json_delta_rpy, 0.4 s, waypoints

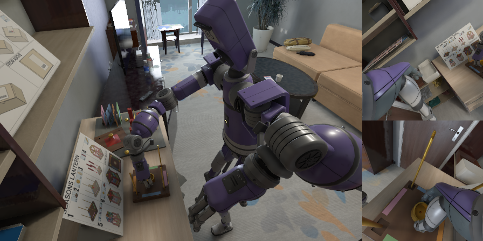R 474 89 53, -12 -20 -97, 0 98 -20, 44, tips 15 16 124, 24 75 125, 6 75 125, -10 40 66. L 300 500 463, 0 0 -100, -100 0 0, 96, tips 15 12 123, 21 -106 124, 4 -106 125, -13 -107 122. Base. Camera 414 689 893, -15 -76 -63, -97 23 -4

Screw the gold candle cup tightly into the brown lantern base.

{"right": {"position": {"x": 0.5, "y": -1.9, "z": -0.2}, "rotation": {"roll": -0.5, "pitch": -0.2, "yaw": -33.6}, "grip": 0.27, "thumb": {"thumb_x": 1.7, "thumb_y": 16.0, "thumb_z": -3.0}, "index": {"index_x": -0.8, "index_y": -7.0, "index_z": -1.4}, "middle": {"middle_x": 0.0, "middle_y": -7.6, "middle_z": -2.2}, "ring": {"ring_x": 0.0, "ring_y": 0.0, "ring_z": -3.0}}, "left": {"position": {"x": -0.1, "y": -0.1, "z": 0.1}}}
